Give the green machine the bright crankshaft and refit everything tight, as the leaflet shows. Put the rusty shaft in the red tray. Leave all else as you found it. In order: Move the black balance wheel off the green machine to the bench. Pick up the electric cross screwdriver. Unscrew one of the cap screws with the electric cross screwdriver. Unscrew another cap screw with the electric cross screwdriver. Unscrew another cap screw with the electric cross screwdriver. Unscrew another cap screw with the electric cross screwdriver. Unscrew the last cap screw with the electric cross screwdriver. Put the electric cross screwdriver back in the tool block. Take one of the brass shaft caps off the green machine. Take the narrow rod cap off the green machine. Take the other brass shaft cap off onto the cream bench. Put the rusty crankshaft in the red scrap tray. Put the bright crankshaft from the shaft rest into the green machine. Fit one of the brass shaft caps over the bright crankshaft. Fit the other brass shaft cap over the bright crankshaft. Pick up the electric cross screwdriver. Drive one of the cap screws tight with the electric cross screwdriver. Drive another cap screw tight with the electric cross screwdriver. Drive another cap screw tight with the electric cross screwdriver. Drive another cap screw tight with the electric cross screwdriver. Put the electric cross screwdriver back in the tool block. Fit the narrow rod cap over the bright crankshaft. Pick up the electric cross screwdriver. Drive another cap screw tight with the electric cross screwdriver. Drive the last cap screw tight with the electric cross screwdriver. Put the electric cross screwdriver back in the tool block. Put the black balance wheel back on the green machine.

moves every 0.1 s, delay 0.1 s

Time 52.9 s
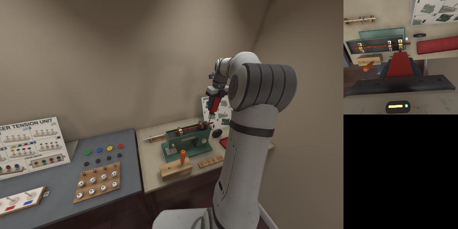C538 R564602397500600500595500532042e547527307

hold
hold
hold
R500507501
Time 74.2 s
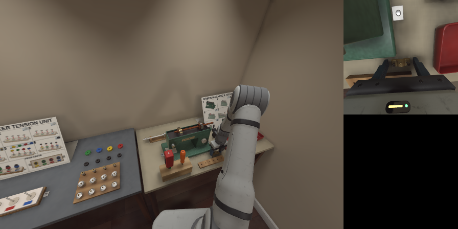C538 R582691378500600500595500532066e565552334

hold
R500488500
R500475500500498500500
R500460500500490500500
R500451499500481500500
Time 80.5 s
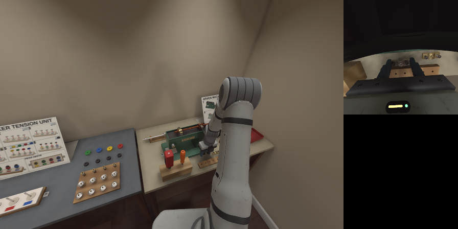C538 R560687371500600499595500532049e552546331

R500510500
R500503500
hold
hold
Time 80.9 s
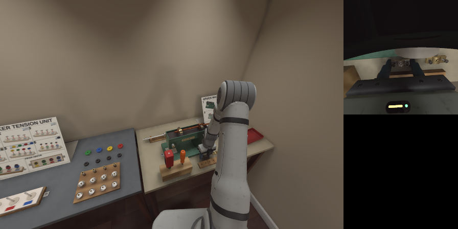C538 R560691371500600500595500532049e553547333

hold
hold
hold
R500501500500500500517
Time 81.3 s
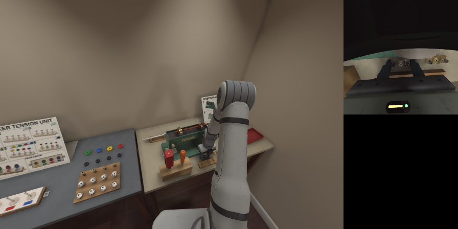C538 R560691371500600500595500532049e553547333

hold
hold
hold
hold
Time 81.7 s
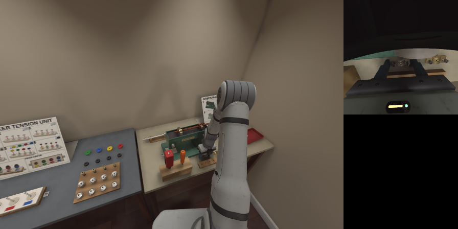C538 R560691371500600500595500532066e553547333

hold
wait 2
R500489499
R500476499
R499459500
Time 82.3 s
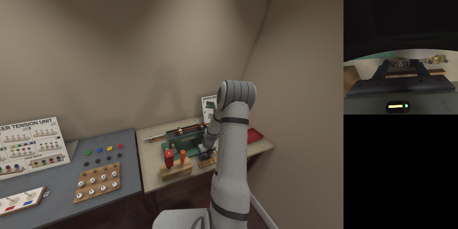C538 R560688371500600500595500532066e552544330

R498448500
R494439502
R489436503
R483438505
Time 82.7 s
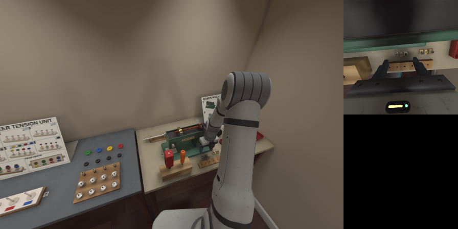C538 R559666371500600500595500532066e548532314

R479443507500499500500
R479455507500493500500
R480466506500484500500
R477471507499474500500
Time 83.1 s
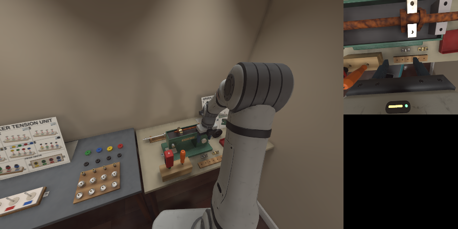C538 R551645374500600500592500538066e543525303

R473470508499466500500
R469470510500462500500
R467472511500461501500
R464474512500462501500
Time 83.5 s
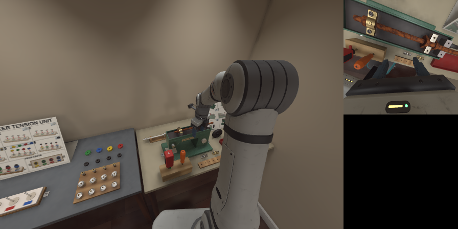C538 R539633377500600500565500576066e538524299

R462476512500462500500
R460481512500462500500
R461487512500462500500
R469498510500465500500
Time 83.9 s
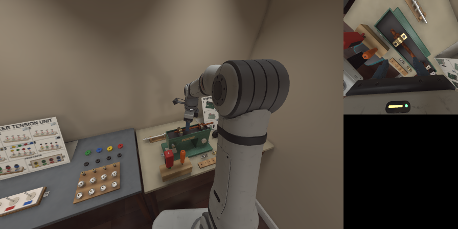C538 R524624383500600500516500599066e533524300

R479509506500469500500
R489517503500475501500
R495519502500480501500
R499513501500488500500
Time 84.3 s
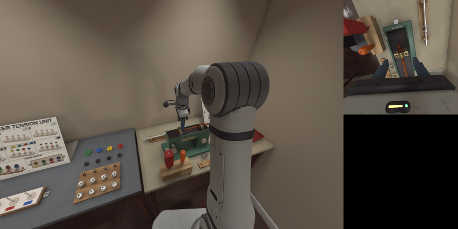C538 R516628385500600500475500597066e531526304

hold
hold
hold
R500508500
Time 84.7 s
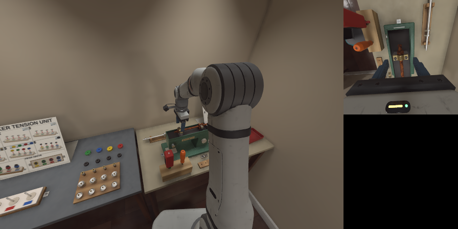C538 R516630385500600500468500595066e531526305

R500517500
R500523500
R500521500
R500513500
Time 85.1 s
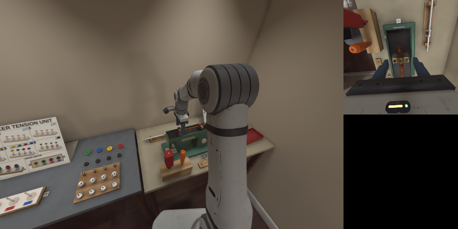C538 R516636385500600499468501595066e530528308

hold
hold
R500499499501500500471
hold
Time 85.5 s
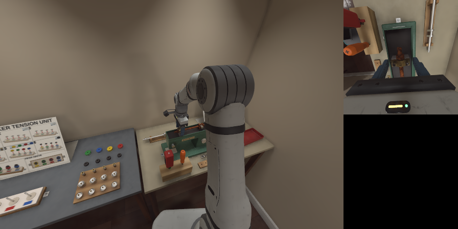C538 R516639385500600500468500595066e530529309

hold
hold
hold
hold
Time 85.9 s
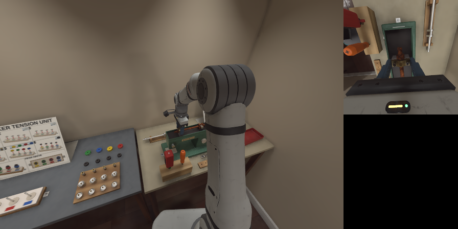C538 R516639385500600500468500595050e530528309

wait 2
R500493500
R499486500
R496478498
R488476496
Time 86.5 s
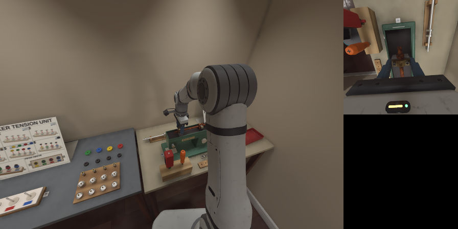C538 R516636385500600500468500595049e530527306

R470481490
R453490484
R440499480
R437506479499500501500
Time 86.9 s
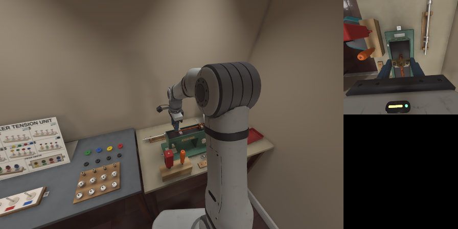C538 R505630381500600501468500595049e527526302

R439519479
R444532481
R453546484
R463556488
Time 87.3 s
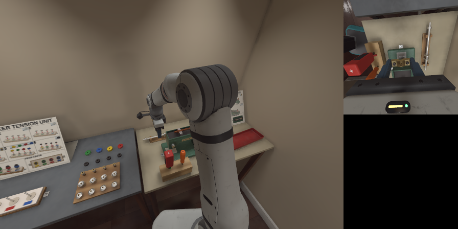C538 R478639372500600500468500595049e514530305

R476563493
R485567496
R493569498
R498569499
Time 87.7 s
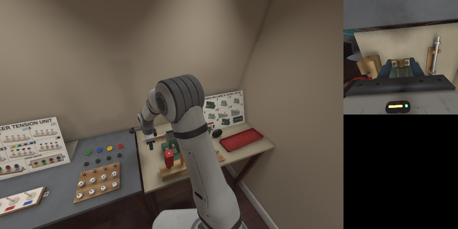C538 R469664369500600500468500595049e503540317

R500560500
R501548500
R501533500
R501521500
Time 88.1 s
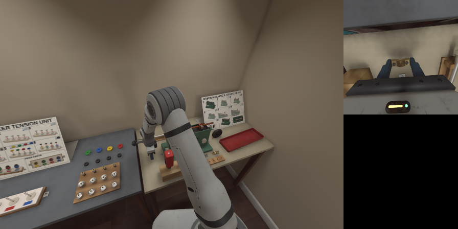C538 R468687369500600500468500595049e497552326

R501510500
R500503500
hold
hold
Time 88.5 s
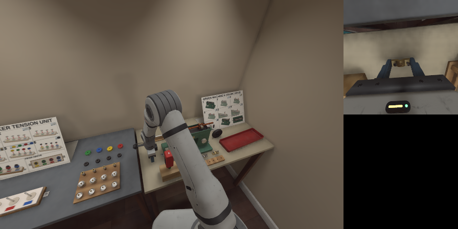C538 R468691369500600500468500595049e496553327

hold
R500501500
R500500500500500500517
hold
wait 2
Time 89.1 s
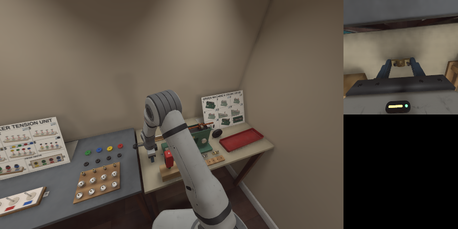C538 R468691369500600500468500595060e496553327

hold
hold
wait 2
R500488500
R500475500500500500470
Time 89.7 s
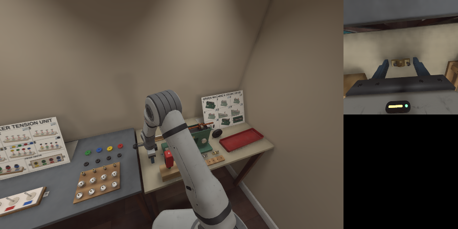C538 R469689369500600500468500595066e497552326

R500458500
R501448499
R503439500
R505435501
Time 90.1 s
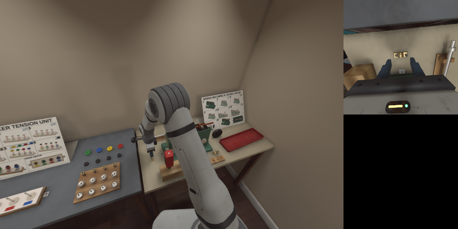C538 R469669369500600500468500595041e503541317

R509433503
R514434504
R521437506
R527440509
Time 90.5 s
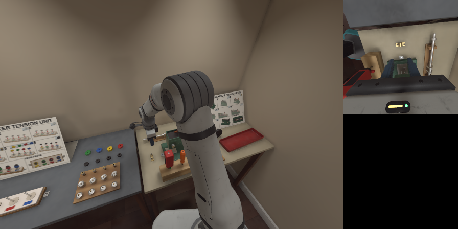C538 R474643371500600500468500595036e513530305

R535446512
R542451515
R550459516
R555467518
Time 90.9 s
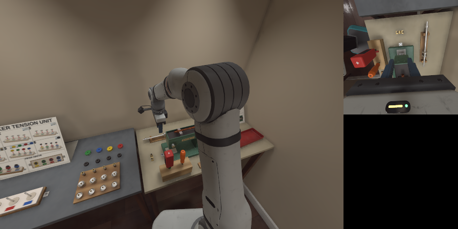C538 R491622377499600500468500595036e524524298

R559476520
R561483521
R563491522
R563496521
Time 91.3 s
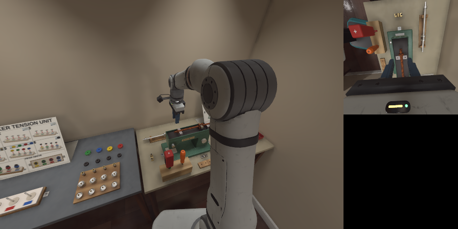C538 R512615384499600500468500595036e530524298

R562504521
R558511520
R545522516
R530530511
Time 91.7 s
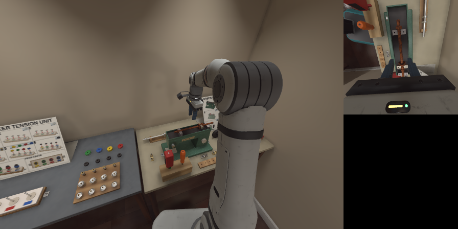C538 R538618392499600499468500595036e538526305

R515534505
R506532502
R502520500
R500508500
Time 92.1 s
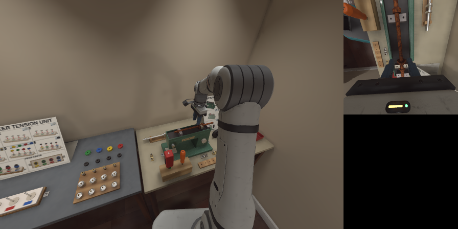C538 R542630394499600499468500595036e540529311

hold
hold
R500512500
R500524500
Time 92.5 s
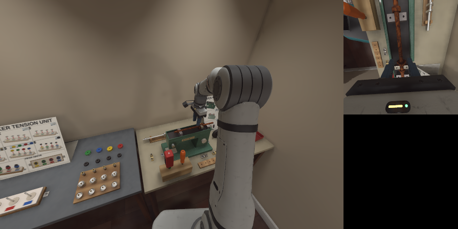C538 R542632394500600500468500595036e540529312

R500531500
R500528501
R500518500
hold
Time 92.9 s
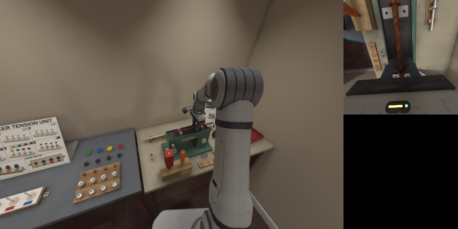C538 R542643394500600499468500595036e540532316

hold
R500499499501500499464
hold
R499499500500500500500
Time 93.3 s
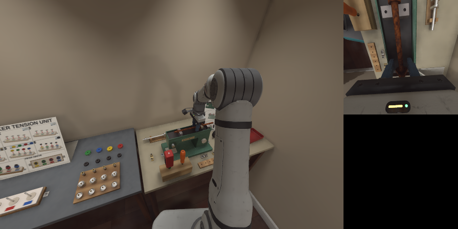C538 R542643394500600500468500595026e540532316

hold
hold
hold
hold
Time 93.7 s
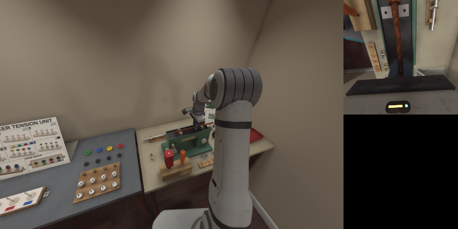C538 R542643394500600500468500595012e540532316

hold
R500493500
R500486500
R500480500
R501477499
R506472500
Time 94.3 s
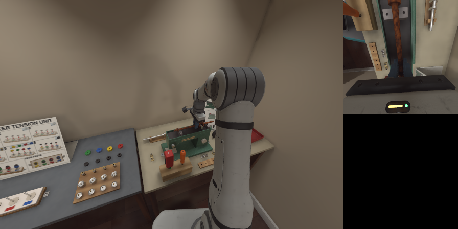C538 R542638394500600500468500595012e540530313

R514468500500499500500
R531477500
R547491500500499500500
R560504501500499500500
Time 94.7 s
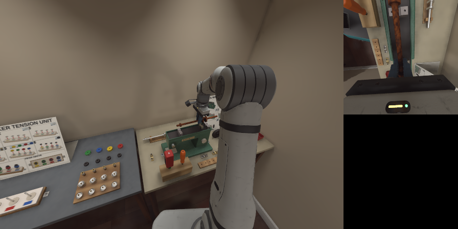C538 R551628394500600500467500594012e544529310

R566509500
R569511500500499499500
R570511501500499499500
R569512501500498499500
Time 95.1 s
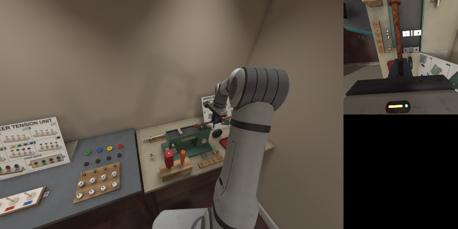C538 R577632394500600500466500594012e555533314

R568514500
R565521500
R560530500500499500500
R547542501500498500500
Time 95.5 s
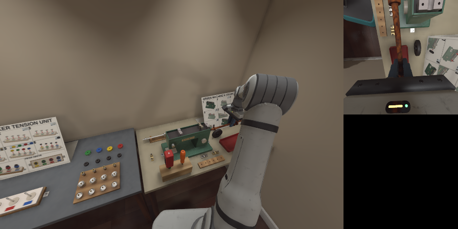C538 R604639394500600500464500593012e569541320

R534549501
R518547500500499499500
R508538500
R501521500
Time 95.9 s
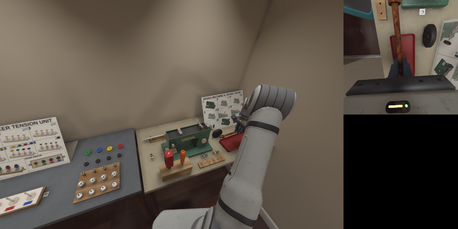C538 R616658394499600499462500593012e577550327

hold
hold
hold
R500499500
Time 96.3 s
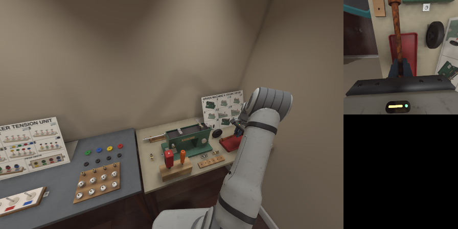C538 R617662394500600500462500593012e577551328

R500499500
R505502502
R513508505
R525517510
R536524515
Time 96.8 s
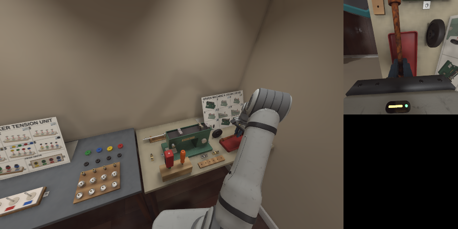C538 R619663395500600500462500593012e579553329

R542529517
R541530517
R533528513501501499500
R520526508
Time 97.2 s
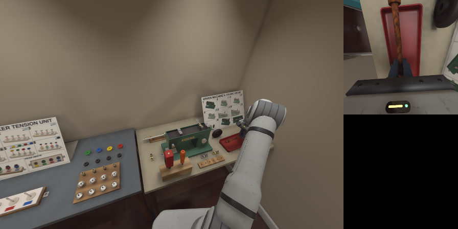C538 R636676402499600499462500593012e590574336

R509522503
R503517501
R501512500
R500510500
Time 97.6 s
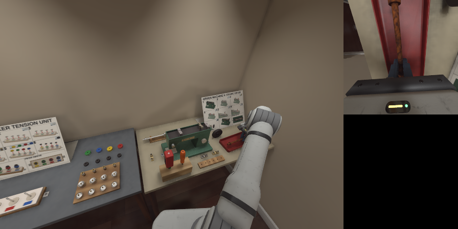C538 R640685404500600500463500593012e593580338

R499507500
hold
hold
hold
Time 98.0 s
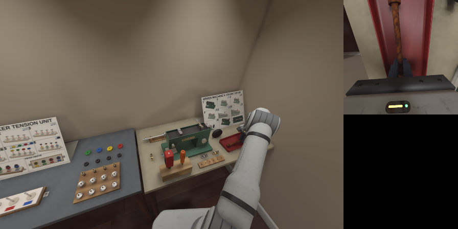C538 R640688404501600500463500593012e593581339

hold
R500500499500500501529
hold
hold
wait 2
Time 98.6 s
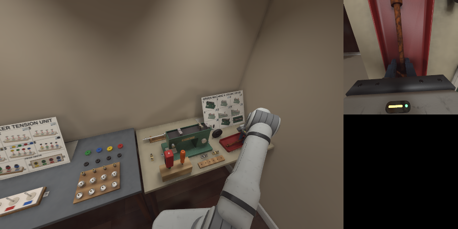C538 R640688404500600500463500593033e593581339

R500500500
hold
hold
R500493500
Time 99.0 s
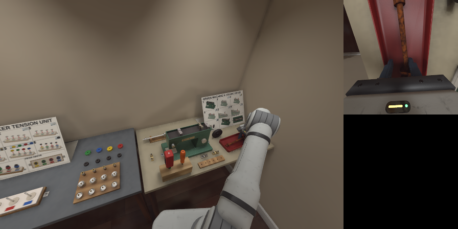C538 R640688404500600500463500593041e593581339

R500485500
R500478500
R499473499
R498462499
